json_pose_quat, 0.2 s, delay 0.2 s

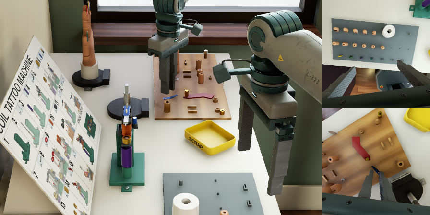R 540 -383 42, -1 0 -100, 77 63 0, 18. L 528 195 178, 0 0 -100, 0 -100 0, 128. Base. Camera 914 925 767, -23 -83 -50, -97 25 1
{"right": {"position": [0.540, -0.383, 0.042], "rotation": [0.003, -0.429, -0.903, 0.001], "gripper": 0.018}, "left": {"position": [0.528, 0.195, 0.178], "rotation": [0.001, -1.000, -0.001, 0.001], "gripper": 0.128}, "base": [0.000, 0.000, 0.000]}

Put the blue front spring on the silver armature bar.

{"right": {"position": [0.545, -0.379, 0.042], "rotation": [-0.001, -0.132, -0.991, 0.003]}, "left": {"rotation": [0.000, -1.000, -0.001, 0.001]}}
